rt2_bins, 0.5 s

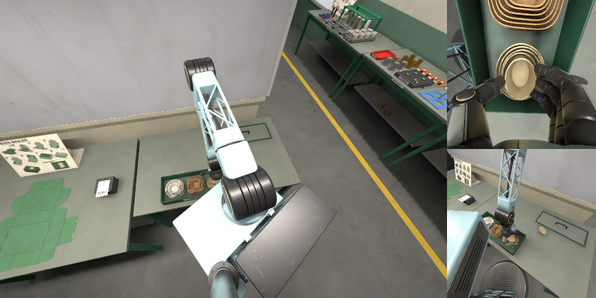R 360 -100 81, 3 -1 -100, 87 -49 3, 60, tips 0 -44 176, 30 32 178, 0 39 178, -30 31 178. Base. Camera -8 158 1184, 40 -35 -85, -66 -75 0

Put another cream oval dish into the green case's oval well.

0 128 128 128 128 128 128 127 128 116 129 128 137 130 128 136 129 128 137 130 128 128 128
